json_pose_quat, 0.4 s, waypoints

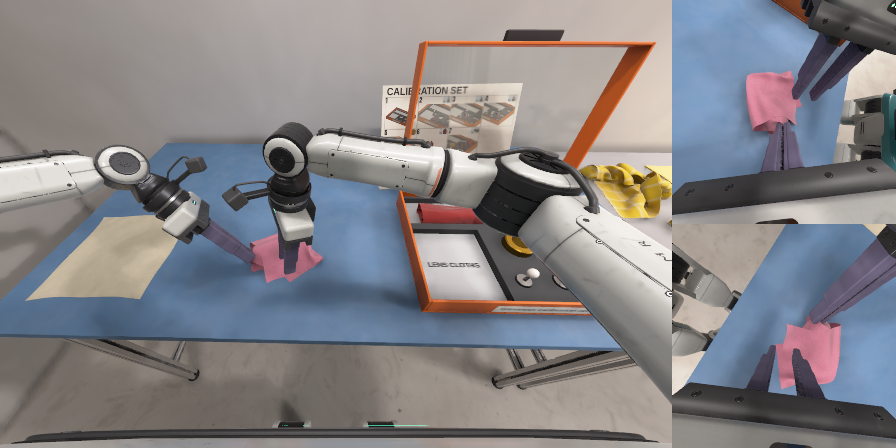R 418 107 59, -8 17 -98, 92 40 -1, 31. L 434 199 57, -9 -56 -83, -81 -44 38, 2. Base. Head 0 48. Camera 149 0 478, 67 0 -74, 0 -100 0
{"right": {"position": [0.418, 0.107, 0.059], "rotation": [0.079, -0.547, -0.832, -0.048], "gripper": 0.031}, "left": {"position": [0.434, 0.199, 0.057], "rotation": [0.279, 0.843, -0.450, 0.097], "gripper": 0.002}, "base": [0.000, 0.000, 0.000], "head": [-0.001, 0.836]}

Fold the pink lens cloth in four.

{"right": {"position": [0.420, 0.133, 0.039], "rotation": [0.083, -0.528, -0.843, -0.052]}, "left": {"position": [0.435, 0.201, 0.057], "rotation": [0.321, 0.811, -0.475, 0.113], "gripper": 0.000}}
